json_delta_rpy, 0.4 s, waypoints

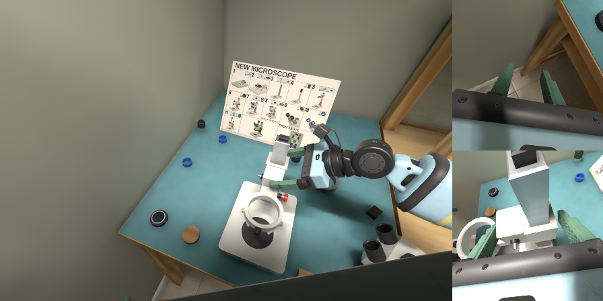R 459 -205 200, 41 71 -57, 86 -51 0, 99. L 239 244 7, 66 22 -72, 39 -92 8, 46. Base. Head -8 47. Camera 136 -11 646, 67 -10 -73, -15 -99 0

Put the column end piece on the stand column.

{"right": {"position": {"x": -27.3, "y": -64.8, "z": 17.4}, "rotation": {"roll": -5.3, "pitch": -0.7, "yaw": 3.5}}, "left": {"position": {"x": -0.1, "y": -0.1, "z": 0.3}}, "head": {"pan": -0.1, "tilt": 0.0}}
